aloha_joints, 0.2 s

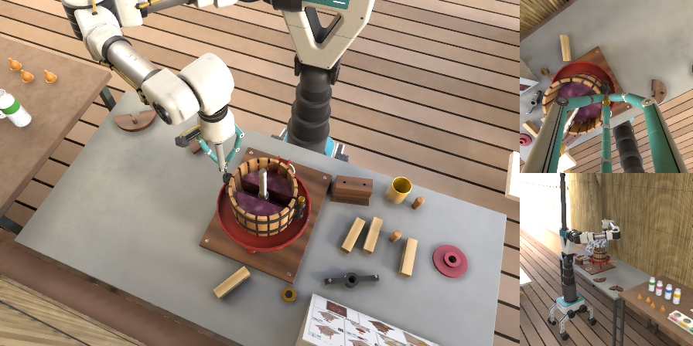R joints 101 45 -89 108 -82 96 36, 451 -129 299, -1 -1 -100, -89 -46 2, 12, tips 0 -12 200, 10 6 200, -12 7 199. Torso joints 347. Base. Camera 855 126 1091, -45 -18 -88, -33 94 -2
[1.760, 0.791, -1.558, 1.890, -1.433, 1.667, 0.632, 0.07, 0.000, -0.012, 0.200, 0.010, 0.006, 0.200, -0.012, 0.007, 0.199, 0.347, 0.000, 0.000, 0.000]

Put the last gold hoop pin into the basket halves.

[1.720, 0.796, -1.575, 1.904, -1.474, 1.631, 0.636, 0.00, 0.000, -0.008, 0.199, 0.004, 0.004, 0.197, -0.006, 0.004, 0.197, 0.347, 0.000, 0.000, 0.000]
